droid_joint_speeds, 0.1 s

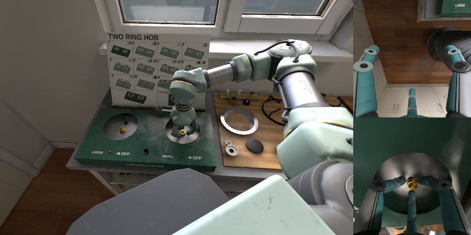R joints 92 47 -107 119 -124 90 -69, 424 -217 40, 0 -1 -100, 43 -90 1, 31, tips 0 -23 147, 20 12 146, -20 11 146. L joints 125 64 -104 106 -117 129 -93, 419 370 285, 0 0 -100, 0 -100 0, 142, tips 0 82 147, 71 -41 147, -71 -41 147. Torso joints 307. Base. Head -25 49. Camera 96 -33 559, 59 -28 -75, -43 -90 0

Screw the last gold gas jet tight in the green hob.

[-0.01, -0.01, 0.00, 0.00, 0.00, 0.00, 0.01, 0.80, 0.000, 0.013, 0.002, -0.010, -0.001, -0.001, 0.027, -0.009, -0.005, 0.00, 0.00, 0.00, 0.00, 0.00, 0.00, 0.00, 0.00, 0.000, 0.000, 0.000, 0.000, 0.000, 0.000, 0.000, 0.000, 0.000, 0.000, 0.000, 0.000, 0.00, 0.00, 0.00]
